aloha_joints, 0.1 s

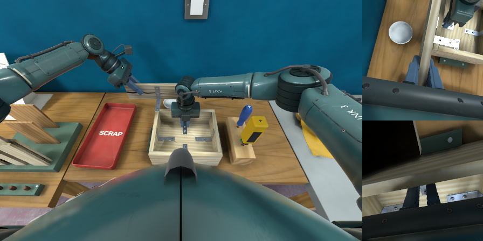R joints 80 10 -107 72 -94 69 -115, 492 -18 820, 0 0 -100, -1 -100 0, 14. L joints 76 39 -79 68 111 -72 -69, 570 166 955, 0 -57 -82, -100 2 -2, 15. Torso joints 422. Base. Head 0 52. Camera 105 0 1343, 62 0 -79, 0 -100 0
[1.331, 0.684, -1.384, 1.191, 1.938, -1.263, -1.197, 0.13, 1.392, 0.167, -1.869, 1.249, -1.639, 1.208, -2.007, 0.13, 0.422, 0.000, 0.000, 0.000, -0.001, 0.908]

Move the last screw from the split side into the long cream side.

[1.318, 0.725, -1.361, 1.166, 1.953, -1.298, -1.258, 0.00, 1.404, 0.173, -1.863, 1.264, -1.635, 1.218, -2.002, 0.21, 0.422, 0.000, 0.000, 0.000, -0.001, 0.907]
